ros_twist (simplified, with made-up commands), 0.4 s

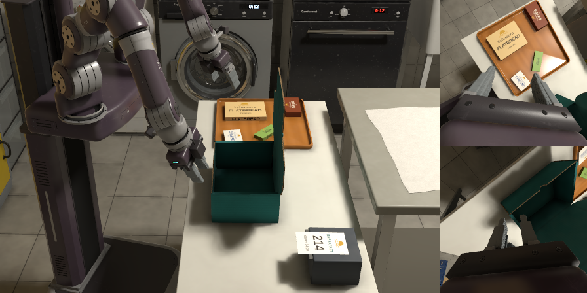R 418 -295 166, 25 37 -90, 8 91 40, 30. L 361 175 194, 22 40 -89, 89 -46 2, 77. Base. Camera 777 -1438 986, -22 82 -53, 97 26 0

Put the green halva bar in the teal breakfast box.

right_twist: {linear: {x: 0.000, y: 0.000, z: 0.000}, angular: {x: 0.00, y: 0.00, z: 0.00}}
right_gripper: {position: 0.030}
left_twist: {linear: {x: -0.001, y: 0.000, z: -0.001}, angular: {x: -0.01, y: 0.00, z: -0.01}}
left_gripper: {position: 0.080}
cmd_vel: {linear: {x: 0.000, y: 0.000}, angular: {z: 0.000}}
